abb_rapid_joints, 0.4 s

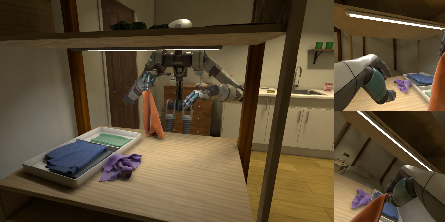R joints 45 25 -41 131 -14 -95 50, 658 -90 1186, 58 -9 -81, 80 -15 58, 0, tips 20 46 154, 31 62 155, 6 61 155. L joints 24 53 -25 120 34 -26 55, 663 182 1084, 43 -62 -66, -85 -2 -53, 45, tips 22 -25 153, 30 -90 154, 5 -90 154. Torso joints 559. Base. Camera 1846 365 1383, -93 -25 -27, -25 97 0
T_ROB_R: MoveAbsJ [45.2,25.4,-40.9,130.6,-13.9,-94.9,50.4], vmax, fine, tool0;
T_ROB_R: g_MoveTo 0.0;
T_ROB_R: Set_thumb [20.2,45.8,153.8];
T_ROB_R: Set_index [30.8,62.3,154.9];
T_ROB_R: Set_middle [5.8,60.9,154.7];
T_ROB_L: MoveAbsJ [23.6,52.9,-24.9,119.7,33.6,-25.8,54.9], vmax, fine, tool0;
T_ROB_L: g_MoveTo 44.7;
T_ROB_L: Set_thumb [21.6,-25.2,152.8];
T_ROB_L: Set_index [29.7,-90.2,154.2];
T_ROB_L: Set_middle [5.3,-90.3,154.1];
Set_torso [559.1];
Set_base [0.0,0.0,0.0];

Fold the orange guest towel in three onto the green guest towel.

T_ROB_R: g_MoveTo 0.3;
T_ROB_R: Set_thumb [24.9,81.2,138.6];
T_ROB_R: Set_index [28.0,38.7,143.5];
T_ROB_R: Set_middle [6.9,49.9,148.4];
T_ROB_L: Set_thumb [21.6,-25.4,153.4];
T_ROB_L: Set_index [29.7,-89.9,154.3];
T_ROB_L: Set_middle [5.3,-90.9,154.2];
